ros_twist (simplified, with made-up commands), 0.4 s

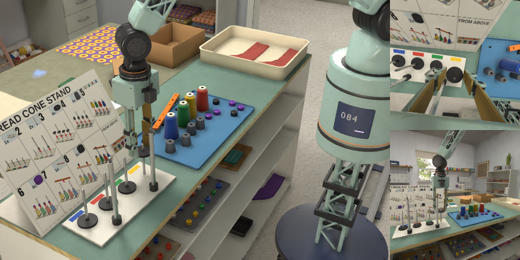R 660 -526 121, 0 0 -100, -100 4 0, 57. Base. Camera 1592 202 931, -73 -42 -54, -50 87 1

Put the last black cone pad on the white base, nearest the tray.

twist: {linear: {x: 0.000, y: 0.000, z: -0.154}, angular: {x: 0.00, y: 0.00, z: 0.00}}
gripper: {position: 0.051}
cmd_vel: {linear: {x: 0.000, y: 0.000}, angular: {z: 0.000}}
